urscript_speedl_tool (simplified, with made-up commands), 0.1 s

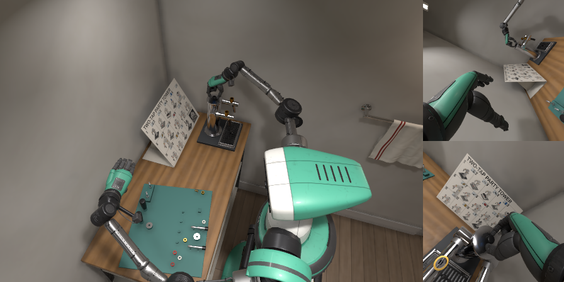R 31 1021 1175, -1 100 1, -99 -2 15, 12, tips 16 27 124, 16 64 125, 7 45 62, -10 43 56, -22 42 51. L -310 922 591, -25 76 60, -39 49 -78, 96, tips 15 12 123, 21 -106 124, 4 -106 125, -13 -107 122, -28 -104 102. Base. Camera 2084, 1 76 65, 100 -2 0

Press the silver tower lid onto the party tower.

right: speedl(in_tool([0.000, -0.002, -0.039, 0.00, 0.00, 0.00]), a=5)
right: rq_move(221)
right: set_thumb([0.000, 0.000, 0.000])
right: set_index([0.000, 0.000, 0.000])
right: set_middle([0.000, 0.000, 0.000])
right: set_ring([0.000, 0.000, 0.000])
right: set_little([0.000, 0.000, 0.000])
left: speedl(in_tool([0.000, 0.000, 0.000, 0.00, 0.00, 0.00]), a=5)
left: rq_move(0)
left: set_thumb([0.000, 0.000, 0.000])
left: set_index([0.000, 0.000, 0.000])
left: set_middle([0.000, 0.000, 0.000])
left: set_ring([0.000, 0.000, 0.000])
left: set_little([0.000, 0.000, 0.000])
set_base([0.000, 0.000, 0.00])
